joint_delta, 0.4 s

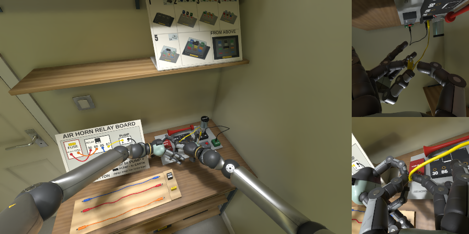R joints 8 33 -28 104 -14 -25 153, 641 -130 173, 81 43 -41, 25 -87 -41, 4, tips 0 -12 143, 23 79 145, 0 10 146, -23 78 145. L joints 53 19 -80 61 -16 26 -57, 648 -112 152, 24 -93 -28, 96 17 23, 22, tips 0 21 129, 23 -99 132, 0 -19 131, -23 -98 133. Torso joints 904. Base. Camera 140 -17 791, 75 -14 -64, -18 -98 0

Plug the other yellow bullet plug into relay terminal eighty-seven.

R505500498498500481495496t500517491i500500500m500471483r500500500 L502606504617469468515499t500500500i500496497m500500500r500496496 B500500500
